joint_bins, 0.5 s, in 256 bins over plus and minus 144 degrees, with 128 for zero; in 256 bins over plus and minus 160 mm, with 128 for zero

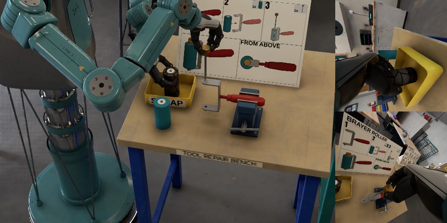R joints 63 41 -46 108 62 -81 17, 508 -159 277, 1 0 -100, 81 59 1, 18, tips 13 30 124, 24 63 125, 6 63 125. L joints 56 26 -94 110 18 -39 -11, 394 -51 76, 63 -13 -76, 20 98 1, 52, tips 15 -12 124, 21 -80 126, 4 -78 126. Torso joints 398. Base. Camera 494 -1429 1245, -6 72 -69, 100 4 -5

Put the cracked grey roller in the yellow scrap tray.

128 128 128 128 128 128 128 9 128 128 128 128 128 128 128 128 128 128 129 128 132 128 125 129 178 128 128 128 128 126 128 128 125 128 128 128 128 128
